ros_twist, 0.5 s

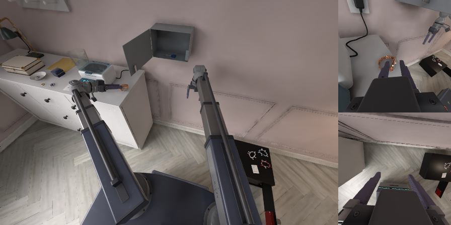R 748 37 726, 0 0 -100, 0 -100 0, 80. L 581 531 855, 73 -51 -45, -46 -86 22, 29. Camera 33 23 1419, 60 17 -78, 28 -96 0

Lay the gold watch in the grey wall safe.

right_twist: {linear: {x: 0.000, y: 0.000, z: 0.000}, angular: {x: 0.00, y: 0.00, z: 0.00}}
right_gripper: {position: 0.080}
left_twist: {linear: {x: 0.046, y: -0.030, z: -0.044}, angular: {x: 0.13, y: 0.18, z: 0.01}}
left_gripper: {position: 0.029}
